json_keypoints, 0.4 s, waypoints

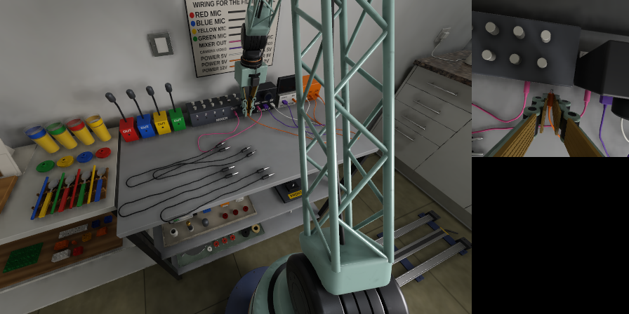R 796 -180 59, 6 0 -100, -1 -100 0, 11. Base. Head -22 47. Camera 54 180 607, 63 -25 -74, -37 -93 0
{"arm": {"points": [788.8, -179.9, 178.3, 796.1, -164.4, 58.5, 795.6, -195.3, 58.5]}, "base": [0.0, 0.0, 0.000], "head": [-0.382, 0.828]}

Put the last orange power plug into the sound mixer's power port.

{"arm": {"points": [791.4, -180.0, 178.8, 798.7, -170.1, 59.0, 798.5, -190.1, 59.0]}}
